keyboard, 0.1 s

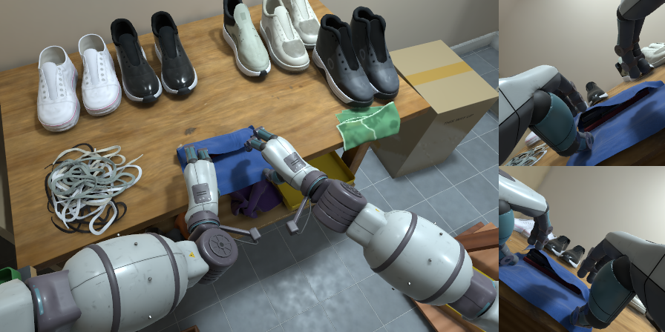R 32 689 490, -41 73 55, -43 -68 59, 57, tips 15 12 153, 30 89 154, 6 90 154. L -109 696 456, -20 67 71, 18 74 -65, 40, tips 21 -28 153, 30 -89 154, 6 -89 155. Base. Camera 1495, 1 83 56, 100 -1 0

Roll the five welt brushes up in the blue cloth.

R> d1 x15 thumb 1 0 0 L> s1 z2 thumb 1 1 1
